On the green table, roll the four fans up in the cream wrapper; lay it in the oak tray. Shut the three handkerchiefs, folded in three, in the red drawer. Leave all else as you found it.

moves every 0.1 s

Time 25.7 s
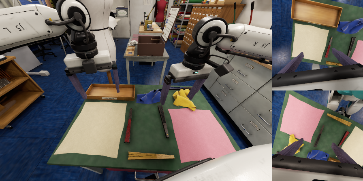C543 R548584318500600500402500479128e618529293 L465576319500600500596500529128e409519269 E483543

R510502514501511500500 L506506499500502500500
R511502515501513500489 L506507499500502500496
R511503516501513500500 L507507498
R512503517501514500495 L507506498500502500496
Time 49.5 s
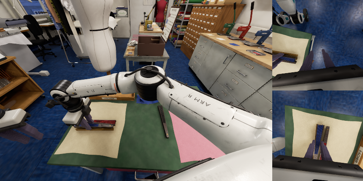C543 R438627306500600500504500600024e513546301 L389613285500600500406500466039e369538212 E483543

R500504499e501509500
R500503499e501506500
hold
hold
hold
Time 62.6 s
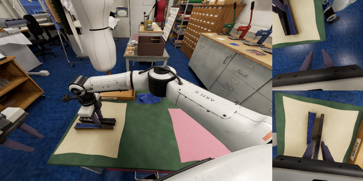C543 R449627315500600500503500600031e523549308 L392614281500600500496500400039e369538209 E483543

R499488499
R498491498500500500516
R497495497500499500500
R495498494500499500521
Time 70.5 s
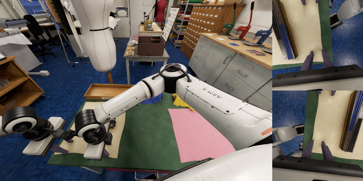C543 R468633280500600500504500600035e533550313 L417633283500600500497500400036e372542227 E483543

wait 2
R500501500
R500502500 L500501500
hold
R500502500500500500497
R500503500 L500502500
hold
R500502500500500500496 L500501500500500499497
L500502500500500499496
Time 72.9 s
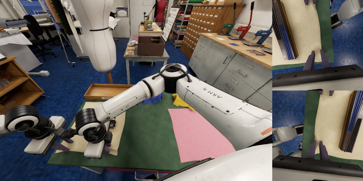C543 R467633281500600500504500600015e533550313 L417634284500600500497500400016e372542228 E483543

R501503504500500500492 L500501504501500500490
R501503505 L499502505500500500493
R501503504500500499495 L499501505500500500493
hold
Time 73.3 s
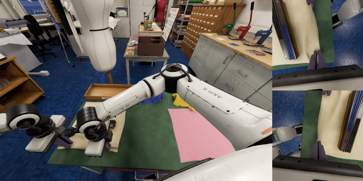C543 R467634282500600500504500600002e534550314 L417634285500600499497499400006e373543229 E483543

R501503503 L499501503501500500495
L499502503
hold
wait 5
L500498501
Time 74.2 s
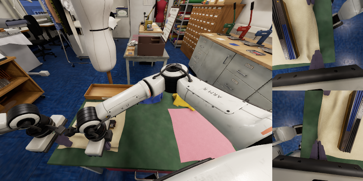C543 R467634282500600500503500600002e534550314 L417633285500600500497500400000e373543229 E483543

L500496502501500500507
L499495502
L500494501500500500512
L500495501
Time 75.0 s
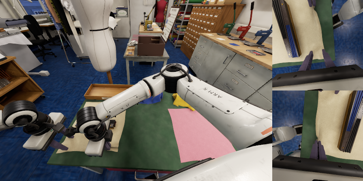C543 R467633282500600500503500600002e534550313 L417630286500600501497501400042e373541229 E483543

L500499502
hold
hold
hold
L500505499
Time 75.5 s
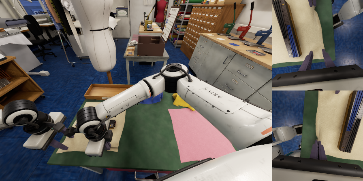C543 R467633282500600500503500600002e534550313 L417630287500600500497501400042e373541229 E483543

L500509498
L500510498
L500509498
hold
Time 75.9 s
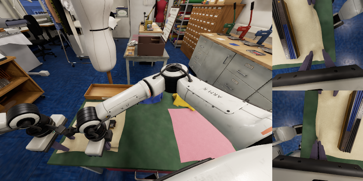C543 R467633282500600500503500600002e534550313 L417633286500600500497500400042e373543229 E483543

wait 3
L500503500
hold
hold
L500502499
L500502499500500500500
L500502500500500500492
L500503500
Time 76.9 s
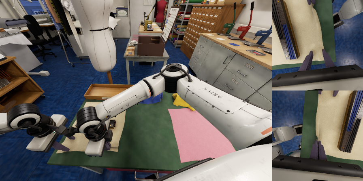C543 R467633282500600500503500600002e534550314 L417634286500600500496500400042e373543229 E483543

L500503500500500500490
hold
L499502501500500500504
hold
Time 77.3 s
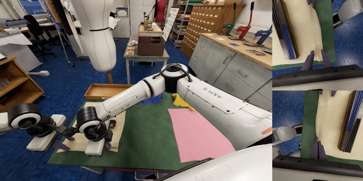C543 R467634282500600500504500600002e534550314 L417634286500600500496500400032e373543230 E483543

L500502500501500500490
L500503500
hold
hold
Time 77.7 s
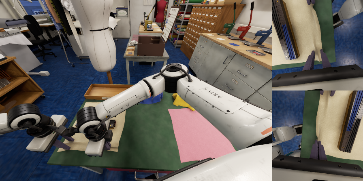C543 R467634282500600500503500600002e534550314 L417634286499600500496500400025e373543230 E483543

L499502501
hold
L499502500500500500490
L499501500500500500490
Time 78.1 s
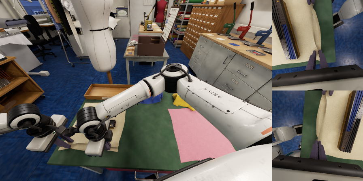C543 R467633282500600500503500600002e534550314 L417634286500600500496500400014e373543229 E483543

L500502500500500500494
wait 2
L500502499500500500503
L500502499499500500495
hold
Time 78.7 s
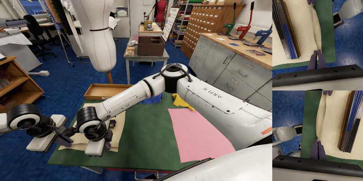C543 R467633282500600500503500600002e534550314 L417634286499600501496501400007e373543229 E483543

hold
hold
hold
hold
hold
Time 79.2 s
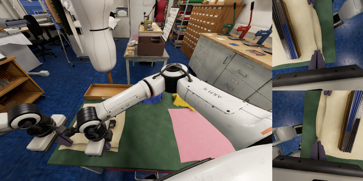C543 R467633282500600500503500600002e534550313 L417634286499600500496500400002e373543230 E483543

hold
L499503499
hold
L499502499
hold
L500502499500500500500
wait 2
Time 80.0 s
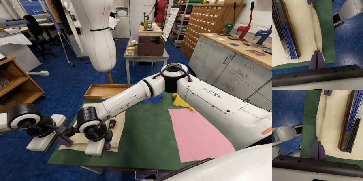C543 R467633282500600500503500600002e534550314 L417634286500600501496501400002e373543229 E483543

R501497504 L499497501
R501491506 L500492502
R500485506 L500487504
R500482507 L500485506
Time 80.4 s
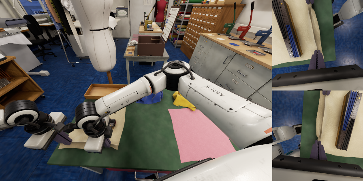C543 R468629285500600500504500600002e535548314 L417629287500600500496500400002e373542229 E483543

R500482509 L500485507499500500500
R501482510 L500486508
R501482512 L500485510499500500500
R501482513499500500500 L501485511499500500500
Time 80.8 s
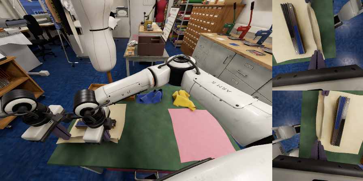C543 R468621289500600500504500600002e537544315 L418623291500600499496499400002e374540232 E483543

R500484515498500500500 L501487513498500500500
R500486516498500500500 L500488515498500500500
R501489518498500500500 L500490515498500500500
R502491520497500500500 L500493516498500500500
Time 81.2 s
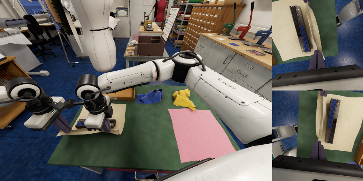C543 R468615297500600496504504600002e541541316 L418618297500600495496495400002e376538237 E483543

R501493520497500500500 L501495517497500501500
R501495521497500500500 L501496518496500501500
R501497521496500500500 L500498517496500500500
R501500521495500501500 L500500517495500500500
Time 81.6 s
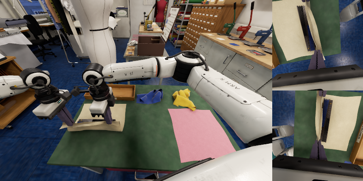C543 R468613306500599490504510599002e543541317 L418616305500599489496489401002e381537246 E483543

R501503521494500501500 L500503517494500501500
R501506521493500500500 L500504516493500501500
R501508518492500500500 L500506514493500501500
R501510515493500500500 L500507511493500501500
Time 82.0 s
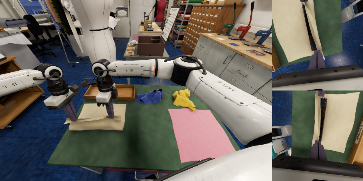C543 R469616314499598478504522598002e543545317 L418618311500597478496478403002e389539257 E483543

R501512513494500500500 L500508509494500501500
R501513510494500500500 L500509507494500501500
R500516508494500500500 L499510506494500501500
R500517507495500500500 L499510505495500501500
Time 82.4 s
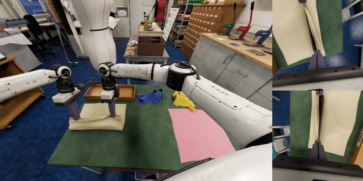C543 R469621318499595470503530595002e541550315 L419622314499595469497469405002e397542264 E483543

R501515505496500500500 L500509504496500501500
R501512504497500500500 L500507502497500500500
R501507502
L499502501
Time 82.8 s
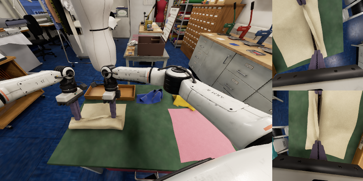C543 R469626320499594465503535594002e538554314 L419624315499594465497465406002e401545268 E483543

L499502500500500501500
L499501500
R501501501
hold
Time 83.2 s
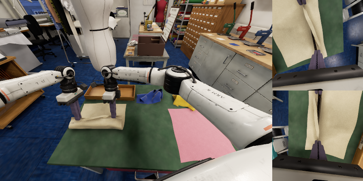C543 R469626320499594465503535594002e538554314 L419624316499594465497465406002e401545268 E483543

hold
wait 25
R501501500500500500510 L499501500500500500510
R501501501500500500505 L499501500500500500505
R501501501500501499508 L499501501500500500508
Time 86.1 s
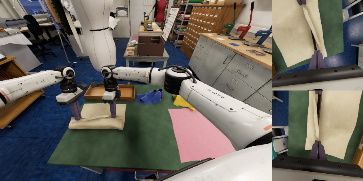C543 R469626320499594465503535594011e539554315 L419624316499594465497465406004e401545268 E483543

L499501501
R500499500500500500500
hold
hold
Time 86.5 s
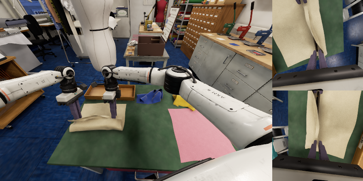C543 R469626320499594465504535594010e539554314 L418625316499594465497465406010e402545268 E483543

hold
R500500500500500500506 L500500500500500500506
L500500501
hold
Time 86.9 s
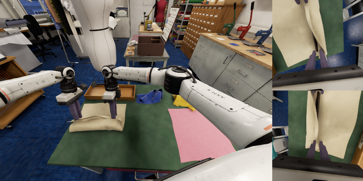C543 R469626320499594465504535594016e539554314 L418625316499594465497465406016e402545268 E483543

hold
R500499502501500500504 L500499501500500500504
R500498505502500500500 L501498504501500500500
R500496508503500500504 L501497508503500500504
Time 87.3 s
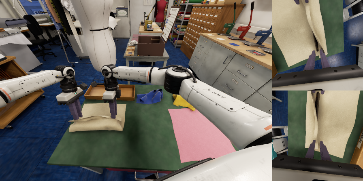C543 R469625321499594466504534594020e539553315 L419624317499594465497465406020e402545268 E483543

R501495511504500500500 L501496512505500500500
R502496513506500500504 L501497515506500500504
R502497514508500499500 L502498517507500500500
R502498516509500499505 L502499520509500500505
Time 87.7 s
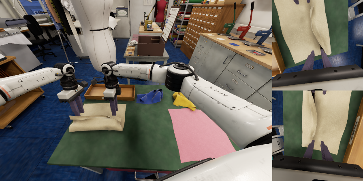C543 R470624327499597475504525597028e539550315 L419623323499596474497474404028e403544269 E483543

R502498517511500500500 L502499523511500500500
R503498517512500500504 L502499524512500499504
R503498516511500499500 L502499524512500499500
R503498515510500499500 L502499521511500500503
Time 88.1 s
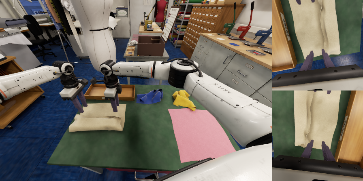C543 R471623334500600492504508600037e542547316 L420623333500600490497490401037e401543268 E483543

R502499512509500500500 L502500517509500500500e496495497
R502499508506500500500 L502500511506500499500
hold
R499500501500500500503 L500500501501500500500
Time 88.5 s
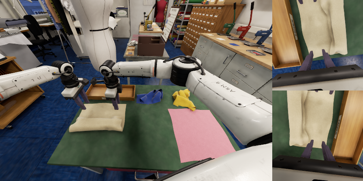C543 R472623338500600501504499600037e543546317 L421623338500600499497500400040e400542267 E483543

hold
R500500499
hold
hold
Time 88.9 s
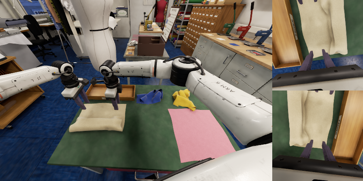C543 R471623338500600500504500600040e543546317 L421623338500600500497500400040e400542267 E483543

hold
R500505504 L500505504
R501510508 L500510509
R501513510500499500500 L501513511
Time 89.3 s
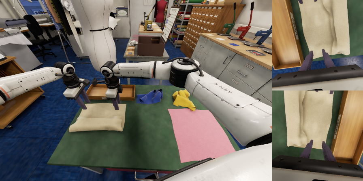C543 R472625340500600500504500600040e542547316 L421626341500600500497500400040e402543268 E483543

R500513510 L501513511
R500513508 L501512508
R500512505 L500511505
R500511502 L500510503
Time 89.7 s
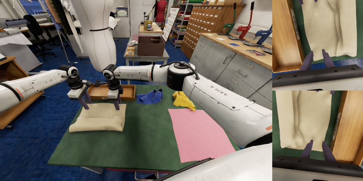C543 R472631343500600500503500600040e540550315 L421631344500600500497500400040e407547271 E483543

R500509501 L500510501
R500508501 L500508501
R500506501 L500506501
hold
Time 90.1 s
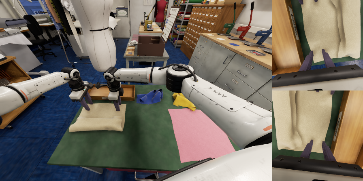C543 R472634343500600500503500600040e540552315 L421634344500600500497500400040e408549272 E483543

R500501500
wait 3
R500502500 L500502500
R500503500
hold
L499503500
hold
R500503500500500500490 L500503500500501500490
R500504500500500500490 L500503500500501500490
R500503500500500500490 L499503500499500500490
